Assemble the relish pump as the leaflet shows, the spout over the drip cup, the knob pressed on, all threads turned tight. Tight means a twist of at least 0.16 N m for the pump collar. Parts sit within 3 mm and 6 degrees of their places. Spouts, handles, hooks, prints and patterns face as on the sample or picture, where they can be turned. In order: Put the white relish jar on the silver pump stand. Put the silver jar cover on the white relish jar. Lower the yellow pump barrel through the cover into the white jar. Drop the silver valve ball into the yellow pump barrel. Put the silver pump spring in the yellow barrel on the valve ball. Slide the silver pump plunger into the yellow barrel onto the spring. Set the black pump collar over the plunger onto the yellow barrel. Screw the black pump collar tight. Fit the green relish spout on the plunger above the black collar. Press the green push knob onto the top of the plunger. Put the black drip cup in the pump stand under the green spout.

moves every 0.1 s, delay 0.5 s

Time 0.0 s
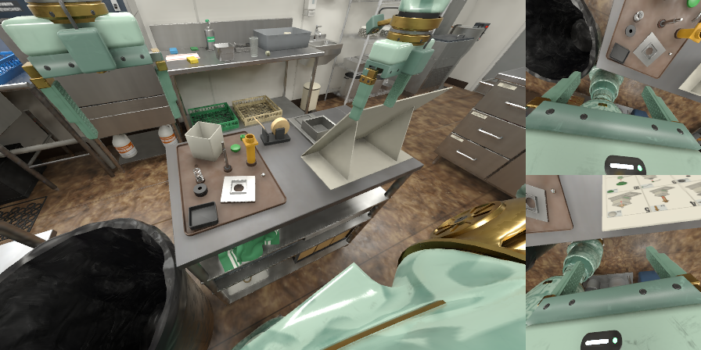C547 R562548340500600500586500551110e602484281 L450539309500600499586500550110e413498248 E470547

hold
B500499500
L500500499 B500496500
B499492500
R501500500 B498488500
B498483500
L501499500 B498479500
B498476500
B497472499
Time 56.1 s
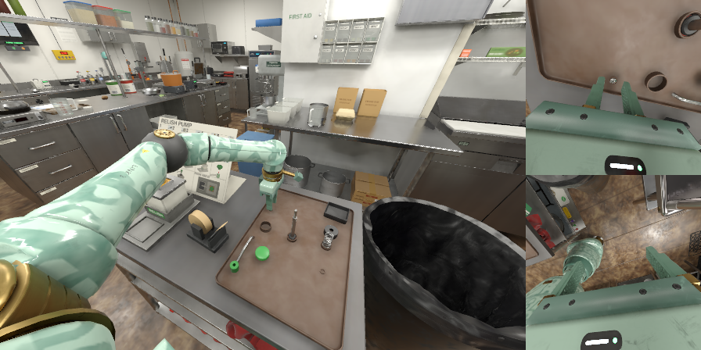C534 R631554224500600500586500448110e597489161 L508618366500600500458500409031e447545332 E531534

hold
L500500500500500500480
hold
hold
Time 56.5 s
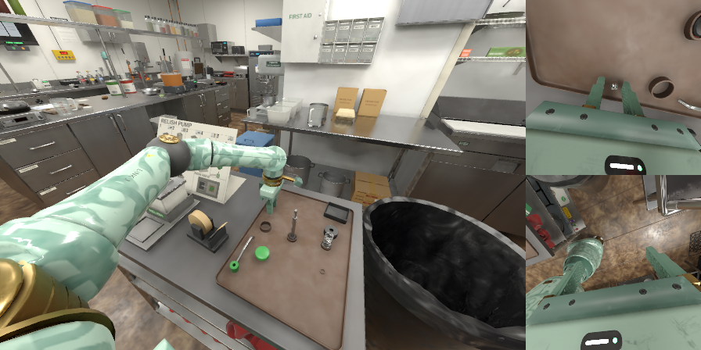C534 R631554224500600500586500448110e597489160 L508624366500600500458500409031e448548332 E531534

hold
hold
L499499500500500500496
hold
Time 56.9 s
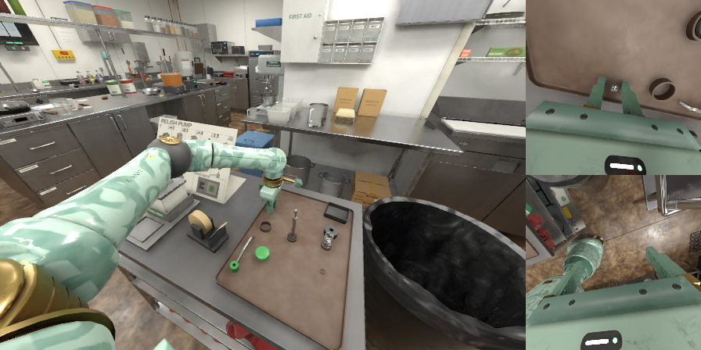C534 R631554224500600500586500448110e597489161 L509625366500600500458500409014e448548332 E531534

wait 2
L498493499
L495487499
L485483498e484487500
L474482497
L462479497
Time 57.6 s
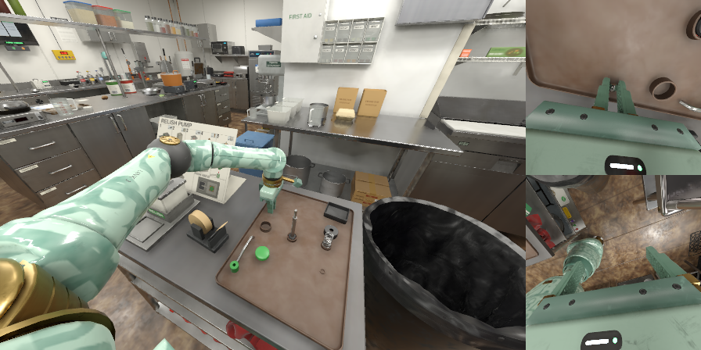C534 R631554224500600500586500448110e597489161 L508625366500600500458500409014e448548332 E531534

L454476498
L452474499
L451473500
L451474501
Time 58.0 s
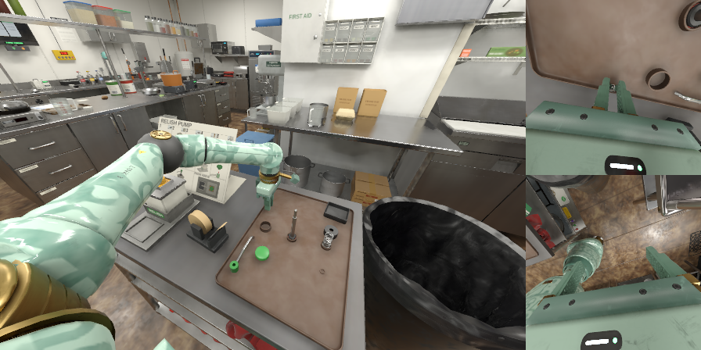C534 R631554224500600500586500448110e597489161 L503618365500600500458500409014e441543331 E531534

L450474502
L451474502
L451474503
L450474504
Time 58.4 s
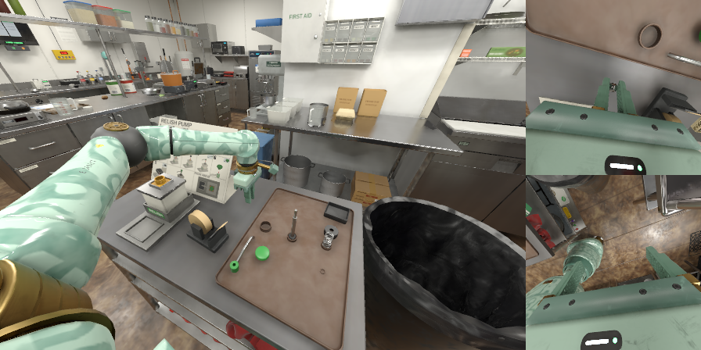C534 R631554224500600500586500448110e597489160 L483608365501600500458500409014e423539327 E531534

L450476505
L449478505500501501500
L447480504
L447482503
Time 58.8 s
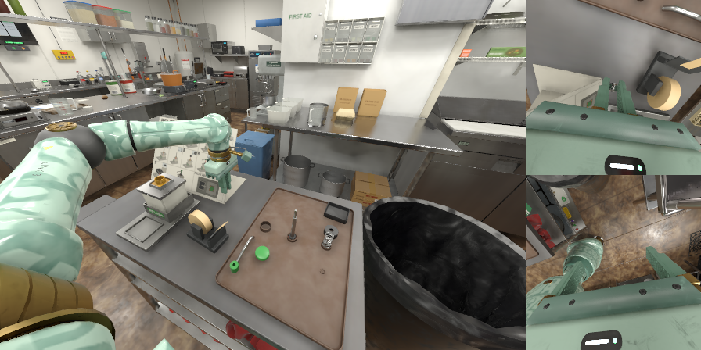C534 R631554224500600500586500448110e597489160 L466598366501600500458500409014e410538321 E531534

L445485502
L446491500
L450496498
L460499497
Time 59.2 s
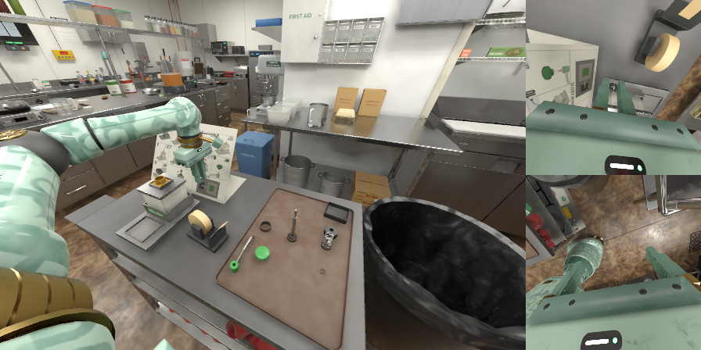C534 R631554224500600500586500448110e597489160 L442588368500600500457500410014e396539311 E531534

L472502497
L485502498
hold
hold
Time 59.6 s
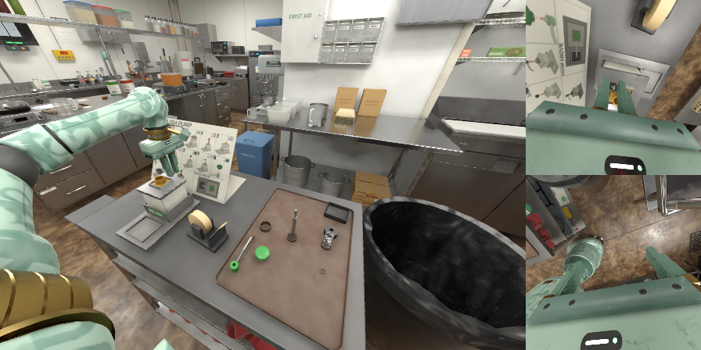C534 R631554224500600500586500448110e597489160 L423584368500600500457500409014e390541306 E531534

hold
hold
L500505500
L500509500
